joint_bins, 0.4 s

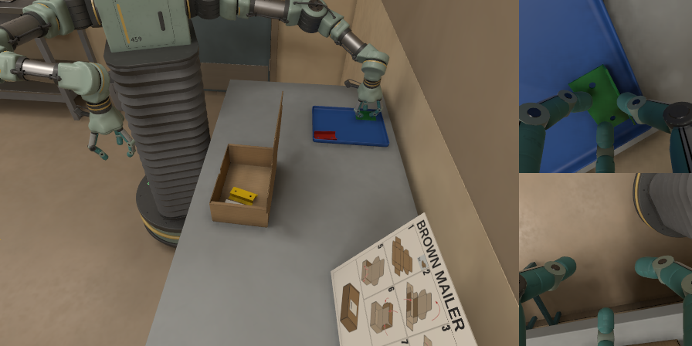R joints 96 35 -105 114 -118 93 114, 443 -139 141, 0 0 -100, -44 90 0, 64, tips 0 -40 147, 34 20 146, -34 20 147. L joints 65 77 -92 47 -114 82 112, 310 776 32, -15 18 -97, -94 28 20, 28, tips 0 22 147, 20 -12 147, -18 -11 147. Torso joints 387. Base. Camera 1266 93 802, -68 17 -72, 24 97 0

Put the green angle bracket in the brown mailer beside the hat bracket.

128 128 128 128 128 128 128 114 128 128 128 128 128 128 128 128 128 125 126 132 123 138 123 124 50 128 128 128 128 128 128 128 128 128 128 128 128 128
